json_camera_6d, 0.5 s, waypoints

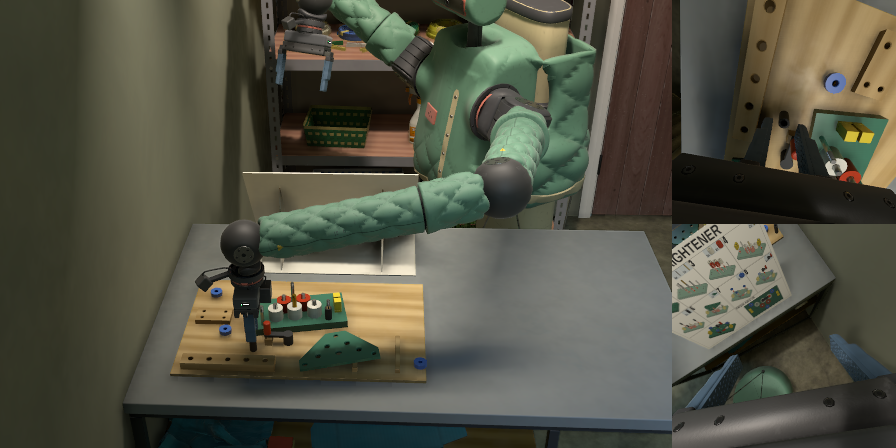R -85 -346 2092, -16 98 14, -91 -20 35, 110. L -169 213 1709, 2 85 53, 1 -53 85, 29. Base. Camera 1140, -2 -85 -53
{"right": {"position": [-0.085, -0.346, 2.092], "rotation": [-0.373, 0.076, -0.925, -0.914, -0.202, 0.352], "gripper": 0.110}, "left": {"position": [-0.169, 0.213, 1.709], "rotation": [-1.000, 0.014, 0.015, 0.005, -0.528, 0.849], "gripper": 0.029}, "base": [0.000, 0.000, 0.000]}

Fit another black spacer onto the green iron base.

{"right": {"position": [-0.085, -0.347, 2.092], "rotation": [-0.373, 0.076, -0.925, -0.914, -0.202, 0.353], "gripper": 0.110}, "left": {"position": [-0.169, 0.233, 1.722], "rotation": [-1.000, 0.014, 0.015, 0.006, -0.528, 0.849], "gripper": 0.029}, "base": [0.000, 0.000, 0.001]}
